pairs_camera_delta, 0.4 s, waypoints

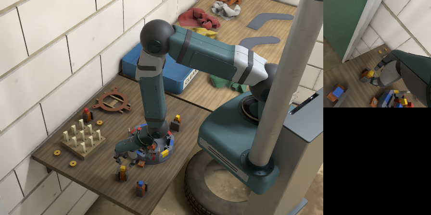R -137 212 1396, -5 75 66, -97 -20 14, 14, tips 15 26 124, 15 68 126, 6 44 74. Base. Camera 1214, 5 -73 -68

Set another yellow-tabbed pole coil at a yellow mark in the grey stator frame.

position x=-8 y=+3 z=+3 rotation rx=+0.5 ry=-0.6 rz=-0.5 thumb thumb_x=+0 thumb_y=+1 thumb_z=+0 index index_x=+0 index_y=-1 index_z=+0 middle middle_x=+0 middle_y=+0 middle_z=+0 | base forward=+0 left=+0 turn_left=+0.0
